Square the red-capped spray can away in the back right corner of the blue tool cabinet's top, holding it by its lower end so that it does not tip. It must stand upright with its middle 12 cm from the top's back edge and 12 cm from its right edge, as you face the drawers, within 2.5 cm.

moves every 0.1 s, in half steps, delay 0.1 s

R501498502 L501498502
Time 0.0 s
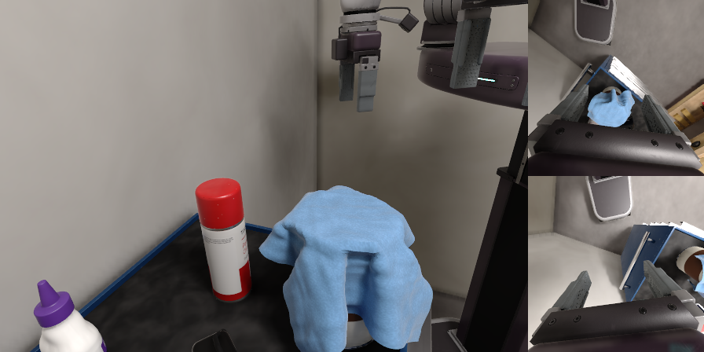C525 R543536403500600500508500400094e580426430 L561520332501600500508500400094e604412352

R494500499500498503500
R468508494499494511500
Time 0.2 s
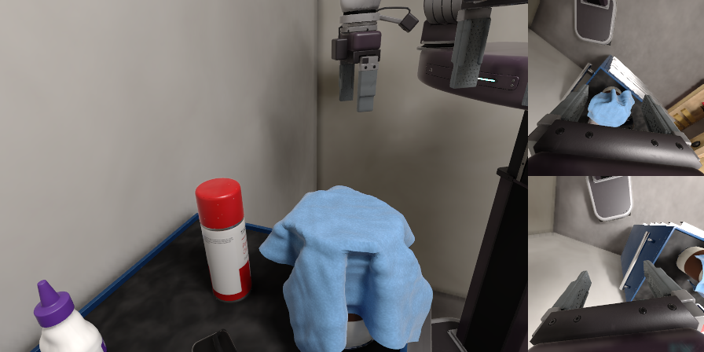C525 R543536403499600500509500400094e580426430 L561520332501600500508500400094e604412352

R423522482494486525500
R379534465489476539500
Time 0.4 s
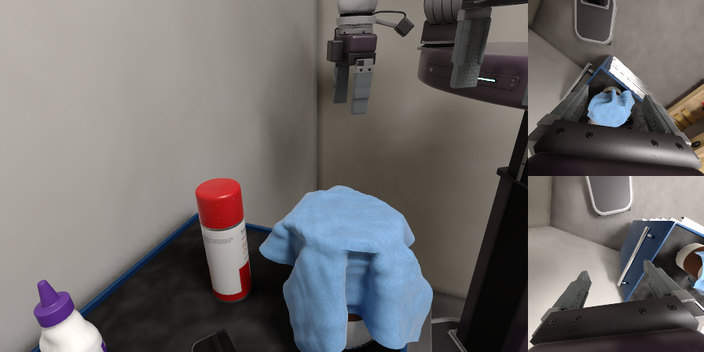C525 R537537402494600499512500401094e579427429 L561520332501600500508500400094e604412352

R347540446485466549500
R331542429480456556500
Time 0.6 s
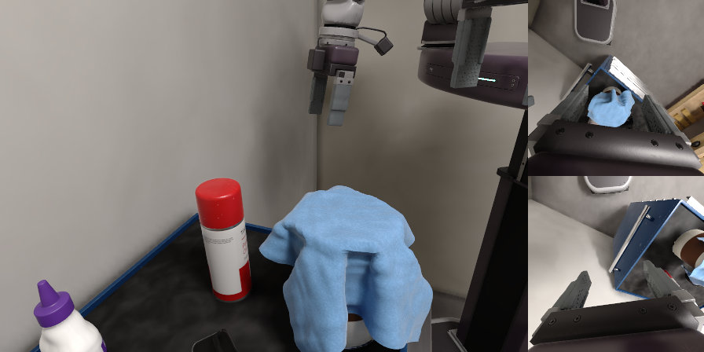C525 R518543396474596491526498404094e570435425 L561520332501600500508500400094e604412352

R340540411473448559500
R367538400468440557500e433596486 Le500498500
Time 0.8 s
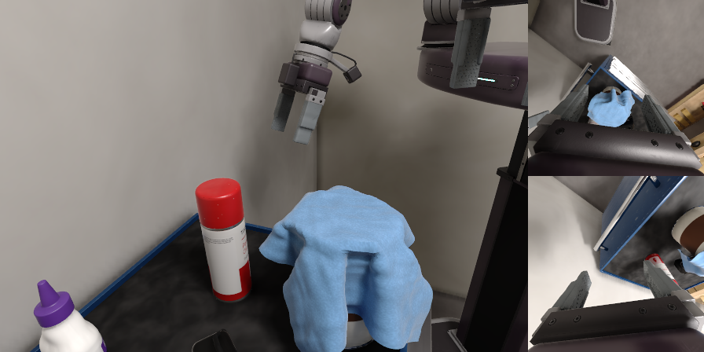C525 R500548386458588477544497410094e561444422 L560520332501600500508500400094e604412352

R407534400466436551500e442606497 Le498500497
R453532410463436541500e454604506 Le499498498
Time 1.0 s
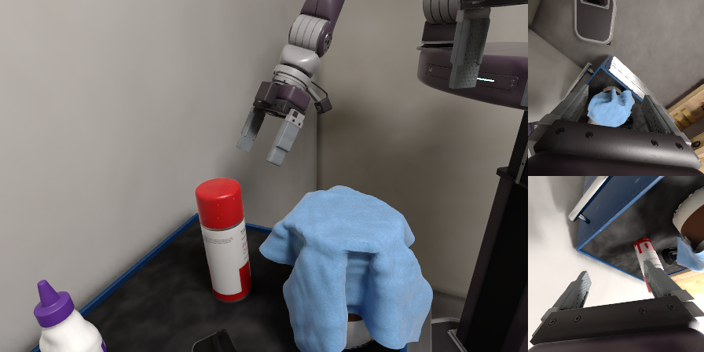C525 R490552377451578461560498420094e558449422 L560520332501600501508500400094e604412352

R491530426466442531500e463594508 Le498500497
R517526447472450522500e472580509 Le496500501
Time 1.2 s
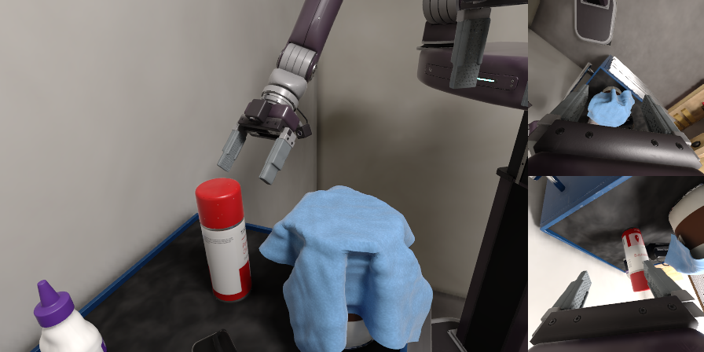C525 R486556366454563437581499441094e551465422 L560520332501600501508500400094e604412352

R524520466478462514500e479560509
R519512483488478507500e489536506 Le500502500
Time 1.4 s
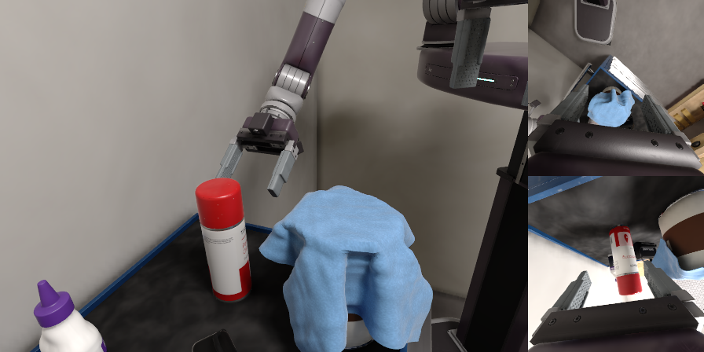C525 R488558362460557428587500451094e549469423 L560520332501600500508500400094e604412352

hold
R504500502
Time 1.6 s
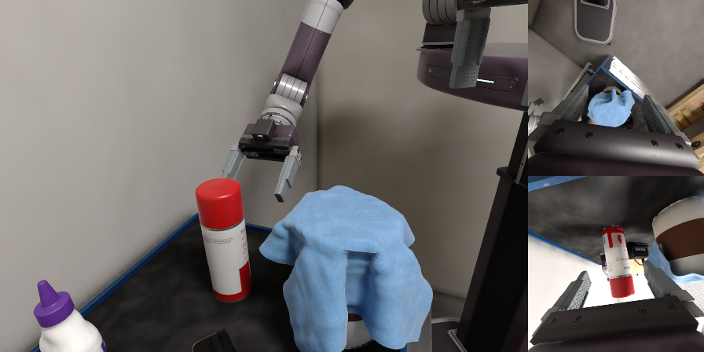C525 R489560361464554424590500457094e548474423 L560520332501600500508500400094e604412352

hold
hold
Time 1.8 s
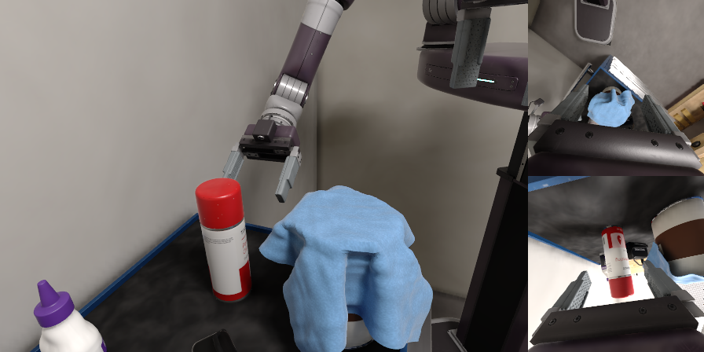C525 R489560361464553424590500457094e548474423 L560520332501600501508500400094e604412352

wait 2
R502496503
hold
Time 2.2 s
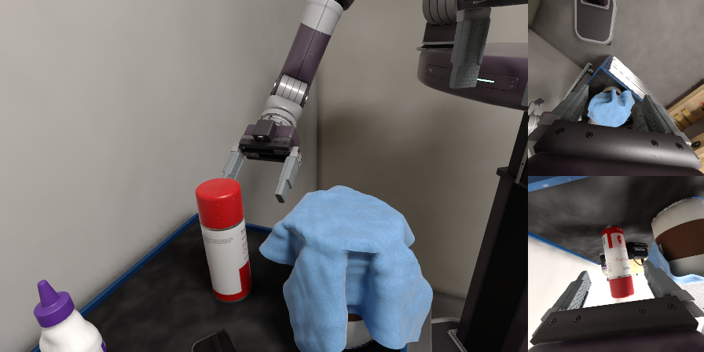C525 R489560361464553424590500457094e548474423 L560520332501600501508500400094e604412352

R504496502
hold
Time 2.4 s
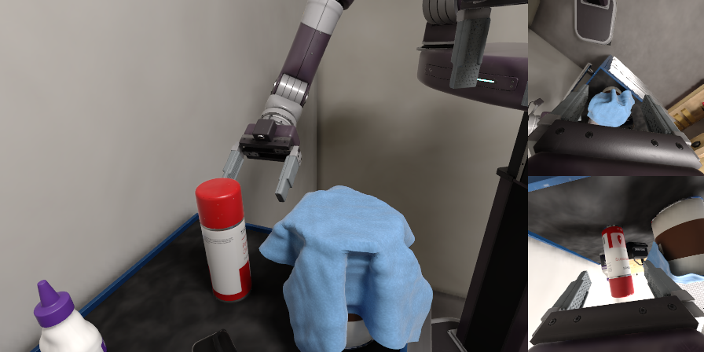C525 R489560361463553424590500457094e548474424 L560520332501600501508500400094e604412352

hold
hold
R495510491
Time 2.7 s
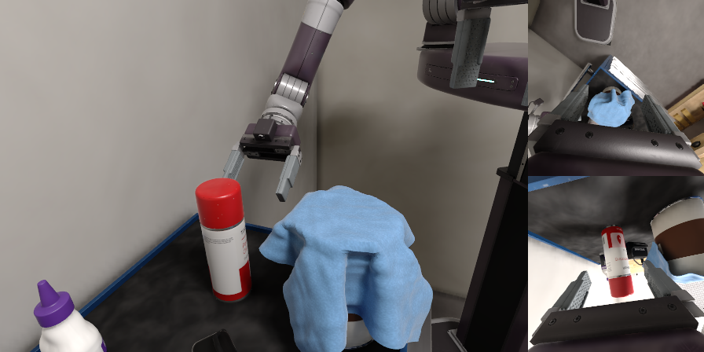C525 R489559361464553424590500457094e548473423 L560520332501600501508500400094e604412352

R490524477498500501500
R486532465
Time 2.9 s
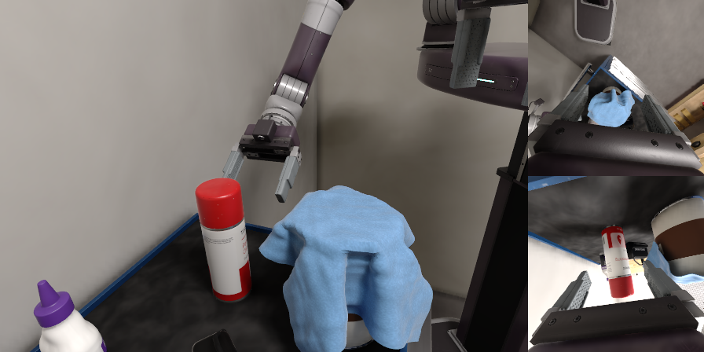C525 R488561359464553424590500457094e547477422 L561520332501600500508500400094e604412352

R483536458
R481538456500498500500
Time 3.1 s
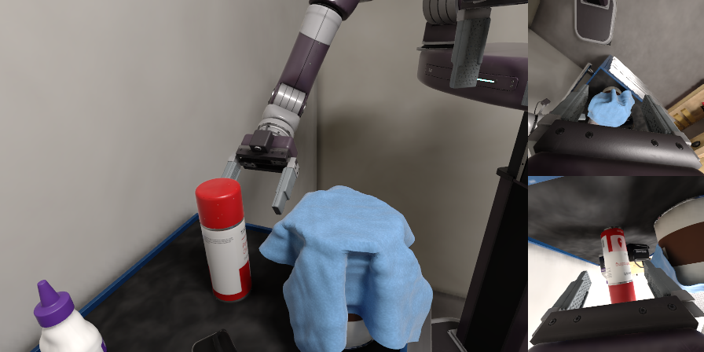C525 R487564356463553423590500457094e547480421 L561520332501600500508500400094e604412352

R481542459
R485546464
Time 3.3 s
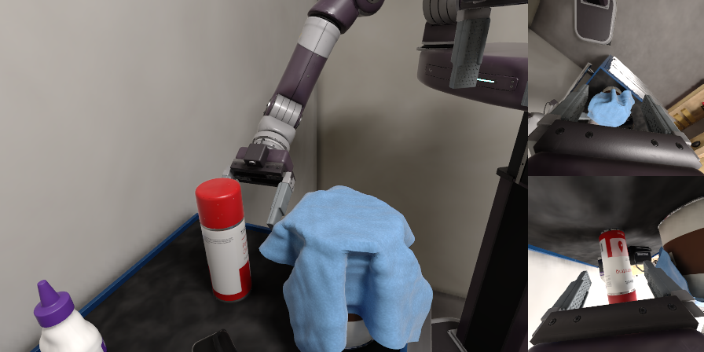C525 R484569351464553423591500458094e546487418 L560520332501600500508500400094e604412352

R486548468
R490544475
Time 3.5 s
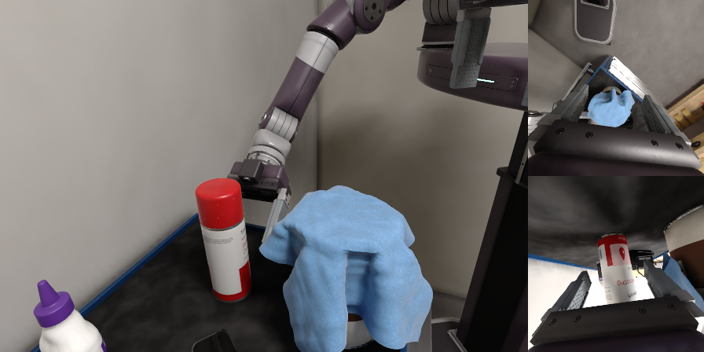C525 R482574347465553423591500458094e546494416 L560520332501600500508500400094e604412352

R495538484
R497528492
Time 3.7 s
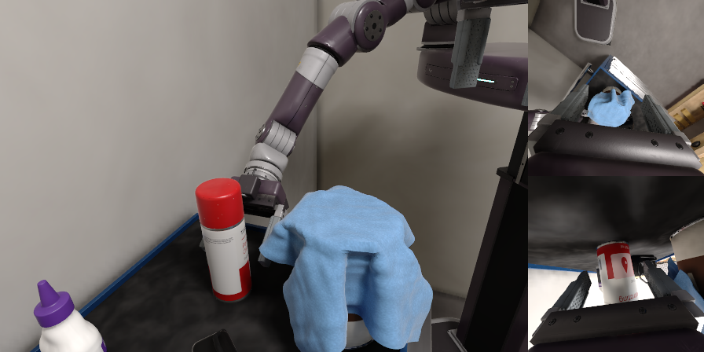C525 R481580343465553423591500458094e546505415 L560520332501600501508500400094e604412352

R499518496
R502508499
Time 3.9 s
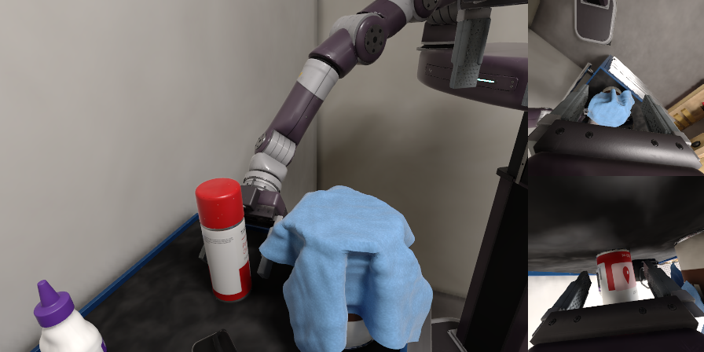C525 R480583342464553423591500458094e546507415 L560520332501600501508500400094e604412352

R501502502
hold
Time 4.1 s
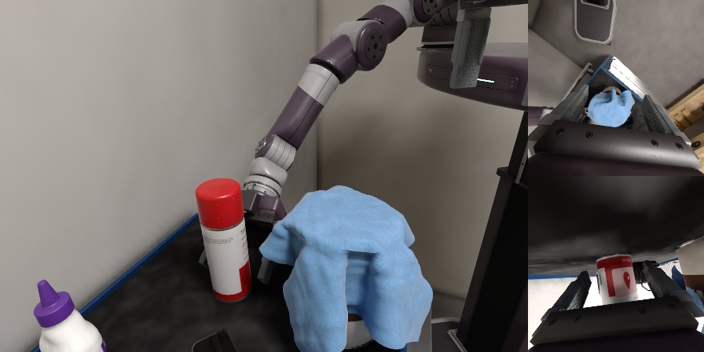C525 R480584342464553423591500458094e547509414 L560520332501600501508500400094e604412352

hold
R502498503500500500460
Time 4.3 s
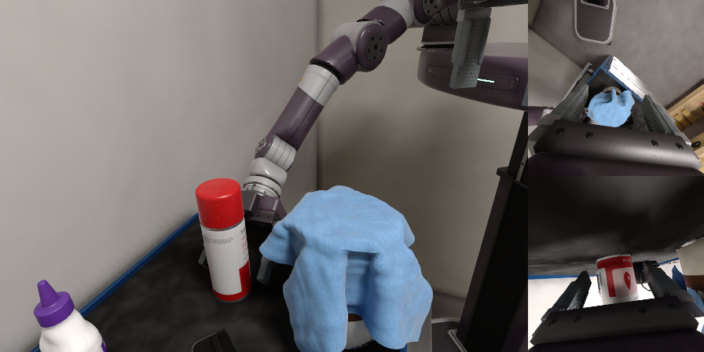C525 R480584342464553423591500458094e547510414 L561520332501600501508500400094e604412352

R502498503500500500460
R501496502500500500460
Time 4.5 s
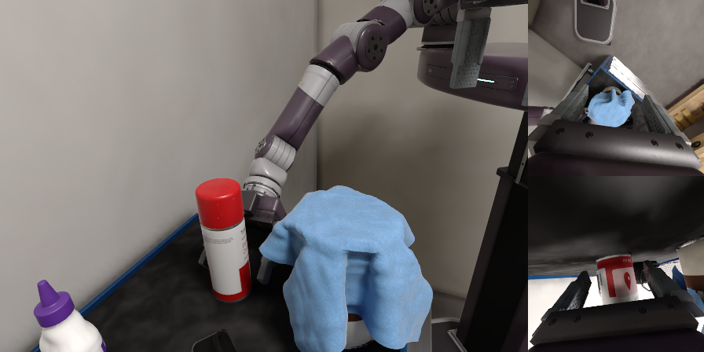C525 R480584342464553423591500458082e547510414 L560520332501600501508500400094e604412352

R501496502500500500490
R502494503500500500490
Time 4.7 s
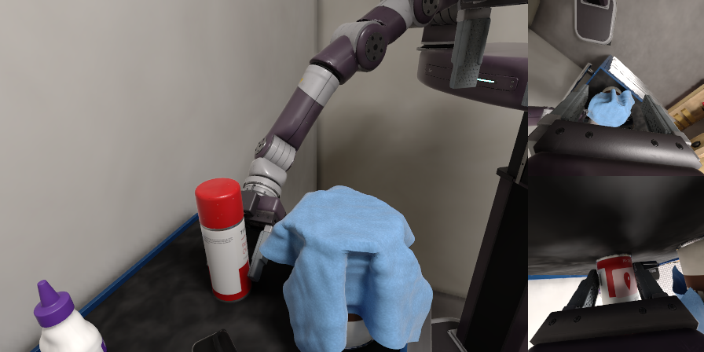C525 R480584342464553423591500458063e547510414 L560520332501600501508500400094e604412352

R502484503500500500490
R501470502
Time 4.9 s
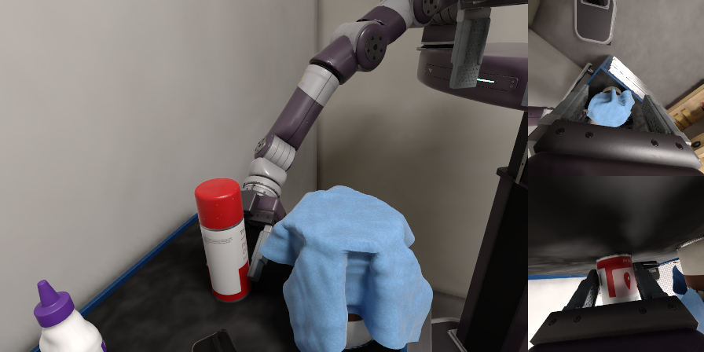C525 R480584342464553423591500458063e547509414 L560520332501600501508500400094e604412352

R500458500
R504458502
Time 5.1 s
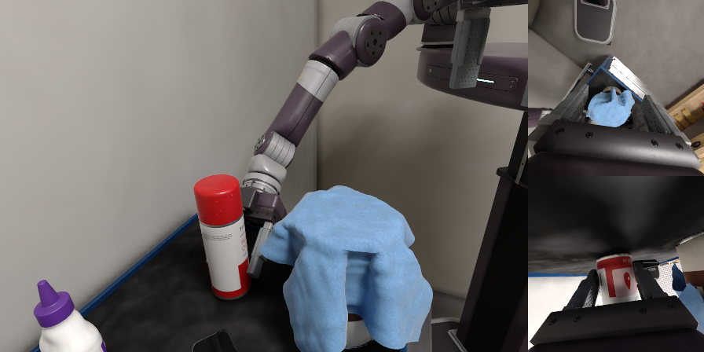C525 R480581342464553423591500458063e546504414 L560520332501600501508500400094e604412352

R504472502
hold
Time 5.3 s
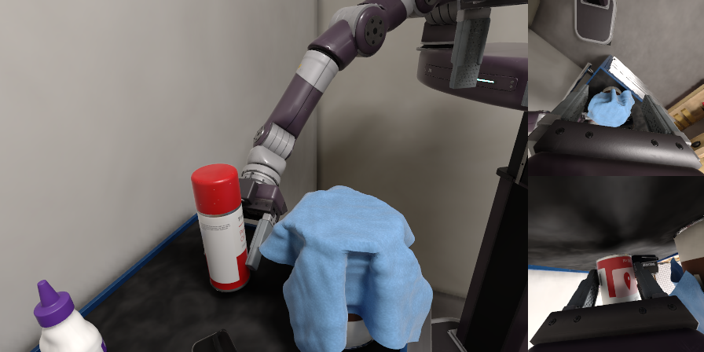C525 R480577342464553423591500458063e546501414 L560520332501600501508500400094e604412352

hold
hold
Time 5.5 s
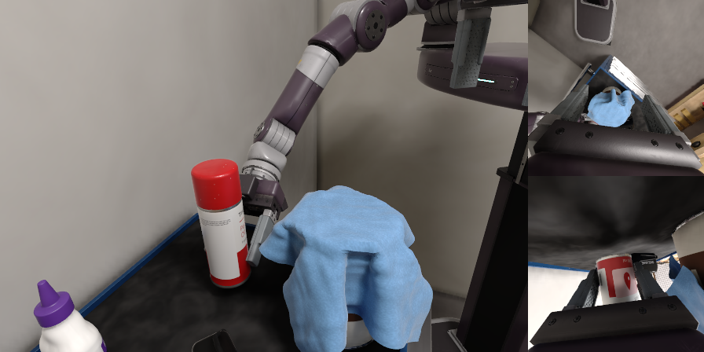C525 R480577342464553423591500458063e546501414 L561520332501600501508500400094e604412352

R493490513498504501500
R484486528498508501500
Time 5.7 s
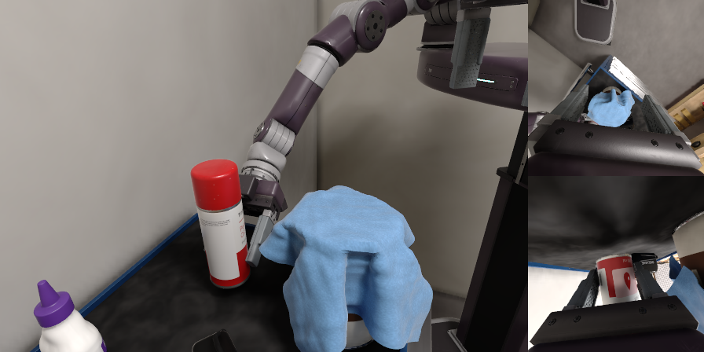C525 R480577342464553423591500458063e546501414 L560520332501600501508500400094e604412352

R475488542498512501500
R468492550498514501500
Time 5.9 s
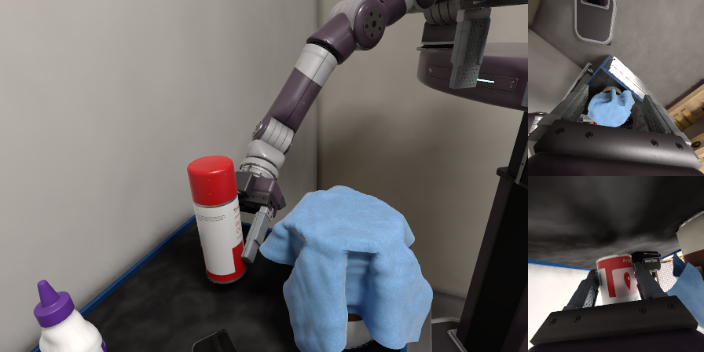C525 R478576344462553424589500455063e545499415 L560520332501600501508501400094e604412352

R468506547500514500500
R474518538500512500500
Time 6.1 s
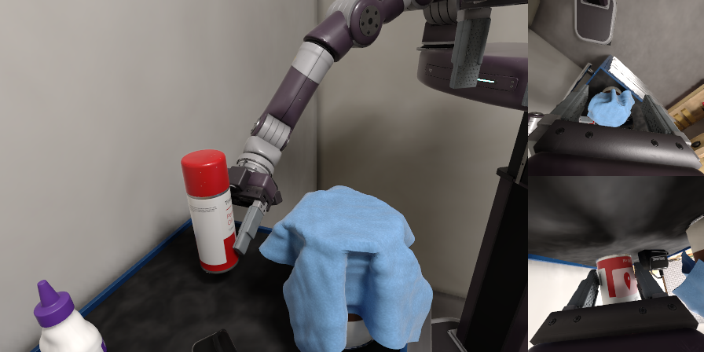C525 R475575350458553426587500450063e544498417 L560520332501600501508500400094e604412352

R484526525
R494524515 L504498502
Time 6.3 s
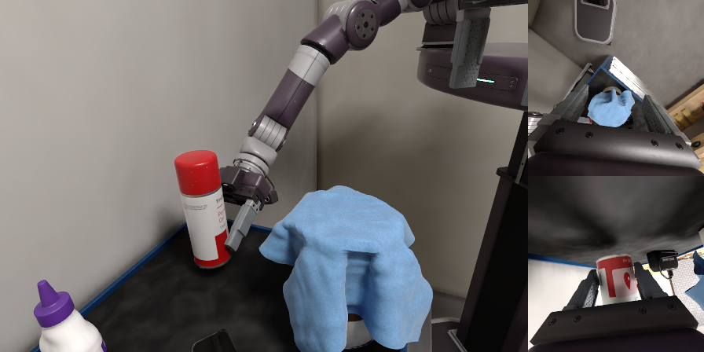C525 R471578354455553428584499446063e544501419 L560520332501600501508500400094e604412352

R499520508
R501514504
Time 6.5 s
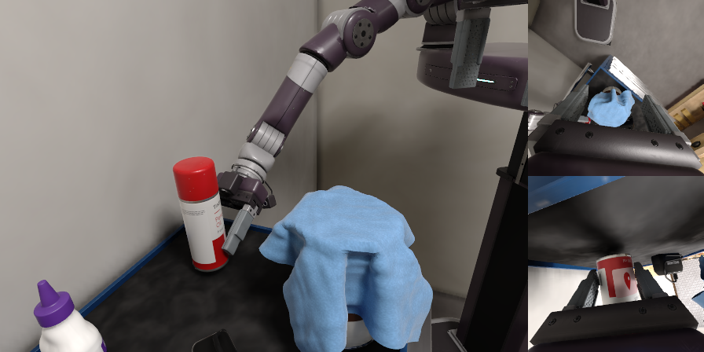C525 R470581355454553429584499446063e543504420 L560520332501600501508500400094e604412352

R502510503498502501500
R502504503
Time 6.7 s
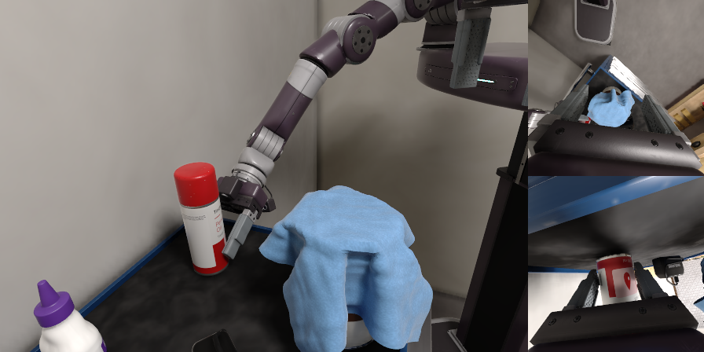C525 R470583356454553429584500446063e543507420 L561520332501600501508500400094e604412352

R504500502
hold
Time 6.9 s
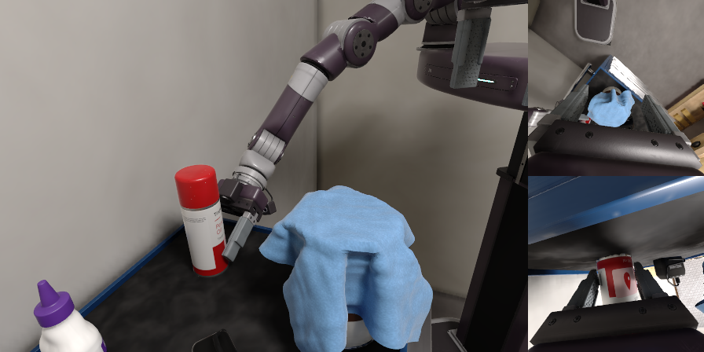C525 R470584356453553429584500445063e544508420 L561520332501600501508500400094e604412352

hold
hold
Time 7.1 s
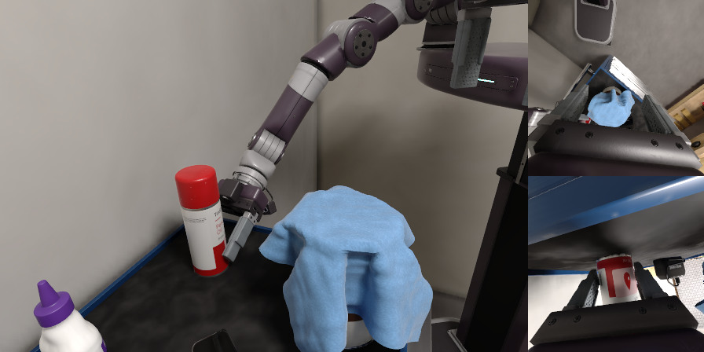C525 R470584356453553429584500445063e544508420 L561520332501600501508500400094e604412352

R501500502500500500531
hold
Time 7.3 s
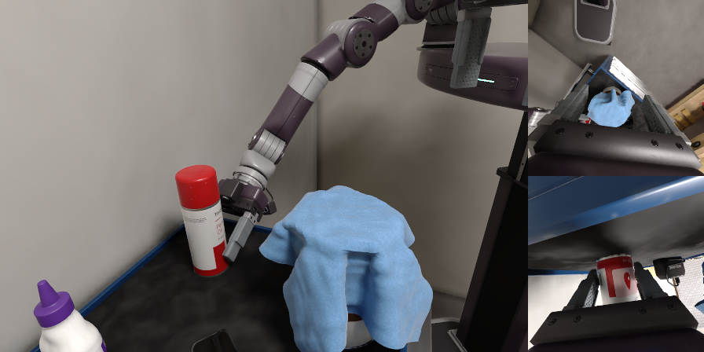C525 R470584356453553429584500445072e544508420 L561520332501600501508500400094e604412352

hold
hold
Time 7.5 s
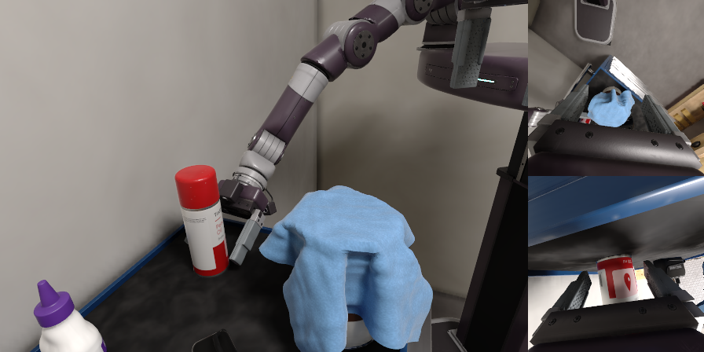C525 R470584356454553429584500445094e544509420 L561520332501600501508500400094e604412352

R504496505
R512492516
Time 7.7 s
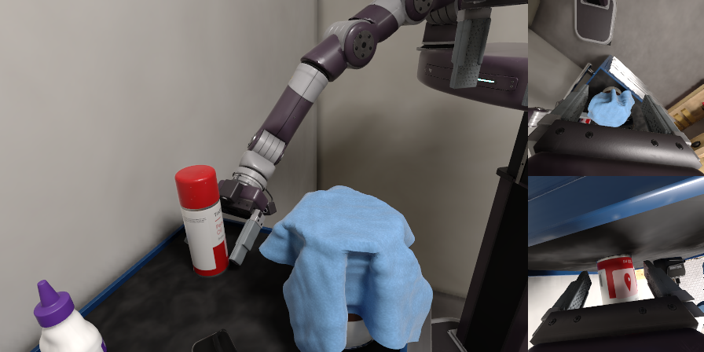C525 R470584356453553429584500445094e544508420 L561520332501600501508500400094e604412352

R520484530
R530472545504500499500
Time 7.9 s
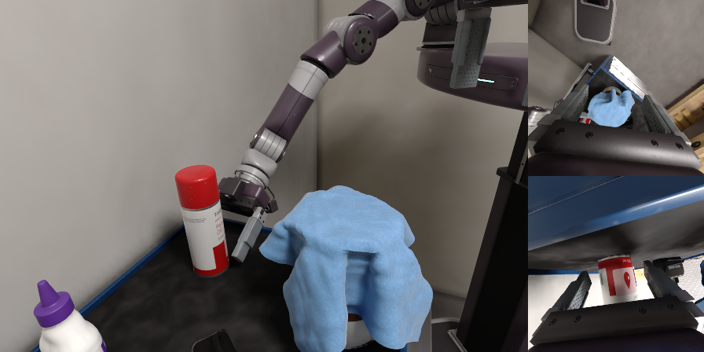C525 R472583359453553429584500445094e544504421 L561520332501600501508500400094e604412352

R537462557509500495500
R538454559511498491500
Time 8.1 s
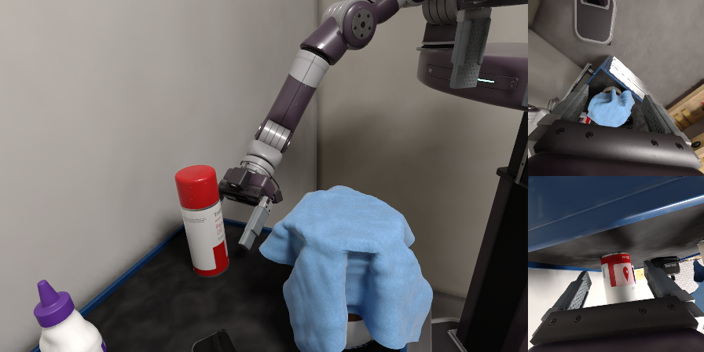C525 R475580363454555430583500445094e544500422 L561520332501600501508501400094e604412352

R538454556514498489500
R533462546515500491500
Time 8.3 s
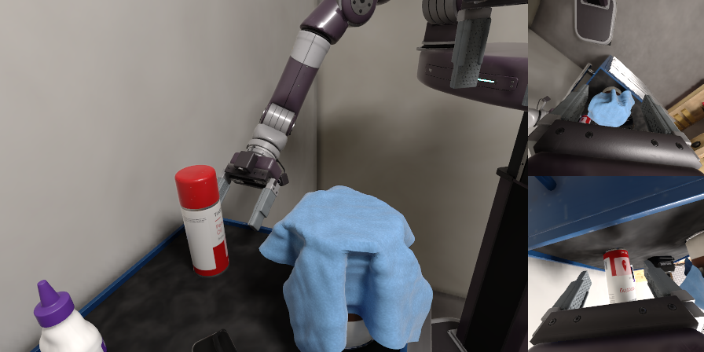C525 R479575370456559433584500445094e544489425 L561520332501600501508501400094e604412352

R523470533514500492500
R512482519508498494500
